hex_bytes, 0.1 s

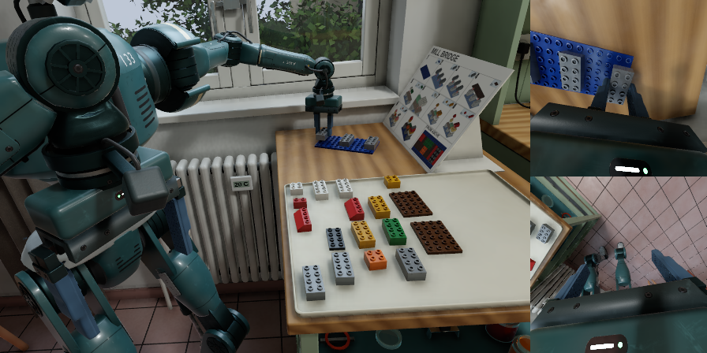R -148 239 253, 0 100 0, -53 0 -85, 110. L 162 425 1087, 0 100 0, -88 0 48, 30. Base. Camera 1315, -4 47 88, 100 9 0

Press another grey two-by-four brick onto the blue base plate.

8008008008008008000008047FD82F800800800FF2800800800
